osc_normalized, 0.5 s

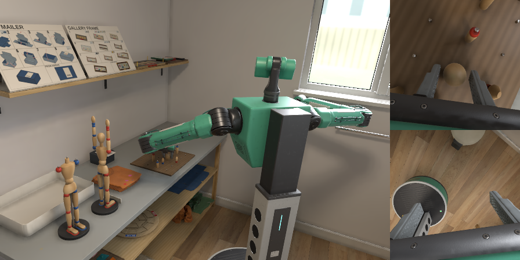R 420 -457 280, 0 0 -100, 0 -100 0, 110. L 670 357 39, 36 -19 -91, -47 -88 0, 48. Base. Camera -1159 783 927, 89 -30 -34, -30 -95 6

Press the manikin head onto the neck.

[0.000, 0.000, 0.000, 0.000, 0.000, 0.000, -1.00, 0.006, 0.000, -0.008, 0.000, 0.000, 0.000, 0.86, 0.000, 0.000, 0.000]
